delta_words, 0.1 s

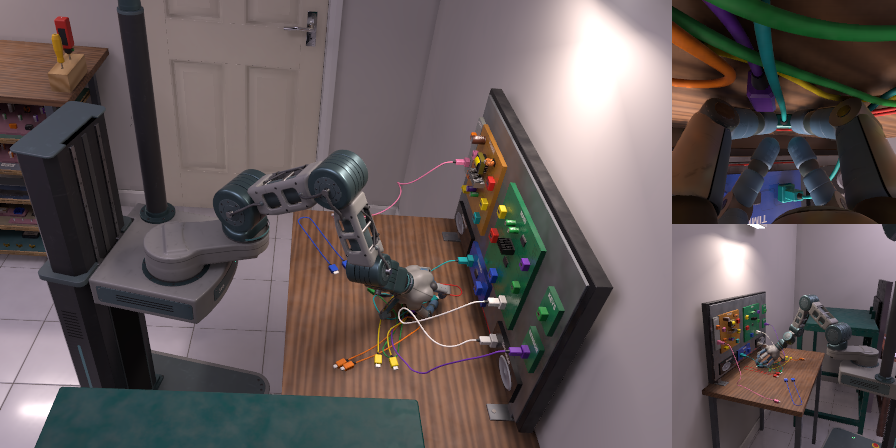R 351 1043 1037, 64 64 42, -1 -54 84, 21, tips 0 -20 156, 20 0 156, 0 19 157, -20 0 157. Base. Camera 1068, 6 62 78, 100 -9 0

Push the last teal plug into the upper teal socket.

R down 3 tipaway 0 close 15t500516493i473500484m500500500r500500500 B500500500
